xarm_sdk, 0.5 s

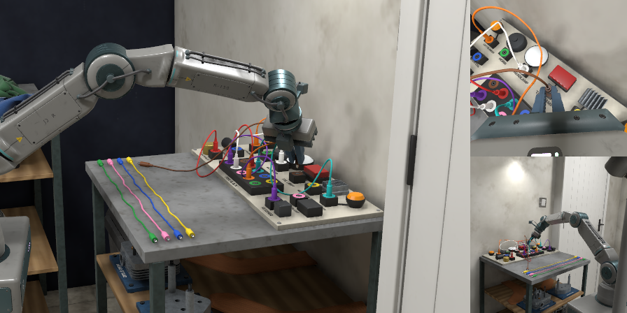R 785 79 74, 33 48 -82, 82 -57 -1, 10. Base. Camera 314 -1588 606, 18 94 -29, 98 -19 2
arm.set_servo_cartesian([784.5, 78.9, 73.8, -179.6, -35.3, 54.9])
arm.set_gripper_position(80)
base.move(0.0, 0.0, 0.0)

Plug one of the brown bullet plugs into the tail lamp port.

arm.set_servo_cartesian([783.9, 78.1, 60.6, -179.6, -35.3, 54.9])
arm.set_gripper_position(0)
base.move(0.1, 0.0, 0.0)
